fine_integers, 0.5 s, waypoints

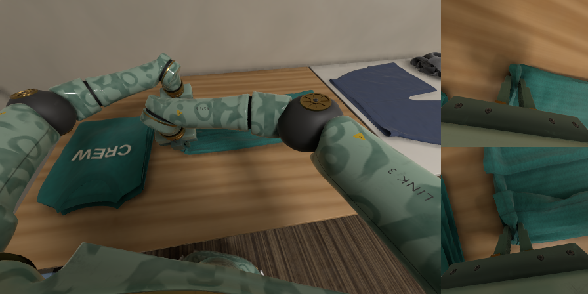R 486 186 17, 30 4 -95, 30 -95 6, 16. L 669 243 17, 31 3 -95, 30 -95 7, 16. Base. Head 9 54. Camera 188 11 447, 58 9 -81, 15 -99 0
48603,18556,1684,30545,4815,4846,1607,66883,24263,1718,30416,4844,4863,1643,0,0,0,1498,9480

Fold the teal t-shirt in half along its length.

48970,17714,1440,30643,4694,4804,775,67093,23546,1363,30438,4849,4720,691,2,10,-1,1495,9473
